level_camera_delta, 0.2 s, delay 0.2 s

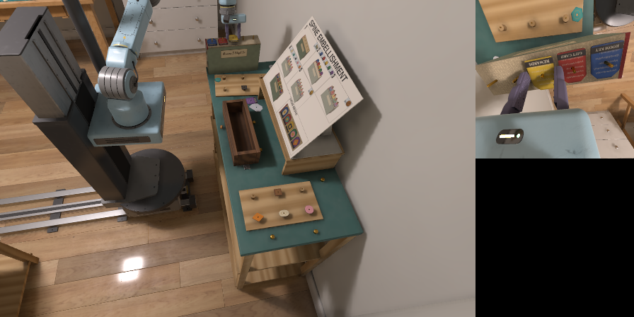R -15 694 1126, 6 94 -34, -98 -1 -18, 41. Base. Camera 1670, 3 83 55, 100 -4 0

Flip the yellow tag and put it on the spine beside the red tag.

R500507500500500500494 B500500500
